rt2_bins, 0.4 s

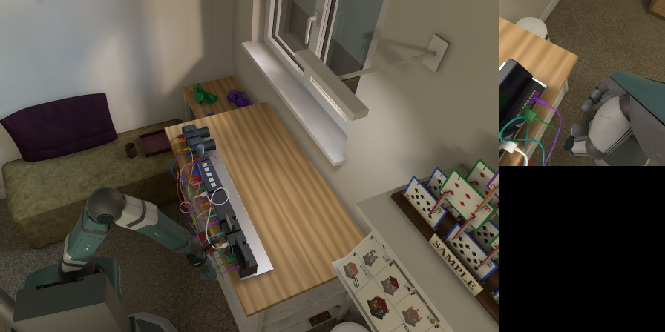R 74 -443 950, 59 -23 -77, -80 -12 -58, 14, tips 17 27 107, 17 67 108, 7 44 74. Base. Camera -643 -356 2351, 63 -19 -75, -24 -97 4

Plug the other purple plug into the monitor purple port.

0 126 144 145 127 128 125 218 128 128 128 128 128 128 128 128 128 128 128 128
